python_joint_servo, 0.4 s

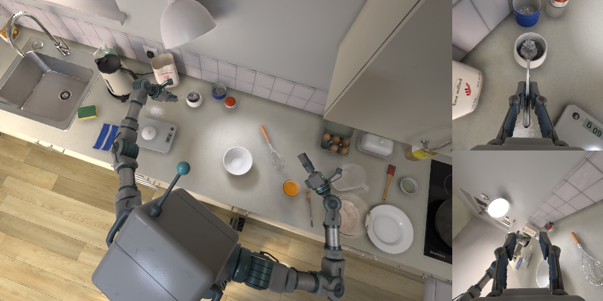R joints -1 63 6 114 -41 29 -12, 504 -307 1167, 68 73 7, 44 -34 -83, 44. L joints 67 38 -42 42 -97 77 -61, 683 384 974, 34 -45 -82, -80 -60 0, 9. Torso joints 414. Base. Camera 100 -83 2196, 30 9 -95, 31 -95 1
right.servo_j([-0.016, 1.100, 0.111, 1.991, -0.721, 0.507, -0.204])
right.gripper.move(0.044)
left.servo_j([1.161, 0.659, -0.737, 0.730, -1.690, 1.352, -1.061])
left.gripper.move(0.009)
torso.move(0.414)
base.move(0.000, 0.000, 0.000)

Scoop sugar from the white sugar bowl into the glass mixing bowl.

left.servo_j([1.010, 0.715, -0.570, 0.767, -1.487, 1.267, -1.220])
left.gripper.move(0.000)
